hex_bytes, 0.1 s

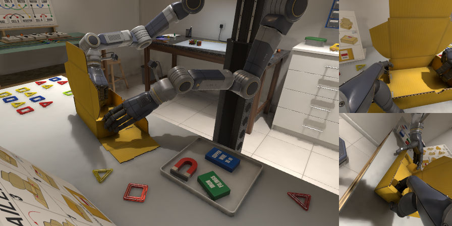R -278 379 798, -20 98 -9, 61 6 -79, 16, tips 15 31 123, 23 61 123, 6 63 123, -10 42 49, -22 42 51. L -147 368 650, -50 79 35, 68 11 72, 96, tips 16 25 116, 25 -121 115, 1 -124 115, -13 -115 117, -28 -112 97. Base. Camera 1209, 1 47 88, 100 -3 0

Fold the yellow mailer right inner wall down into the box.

7F78097D6800800800FF38058107FA800800800800800800800800800800800800800800800800800800000800800800800800800800800800800800800800800800800800800
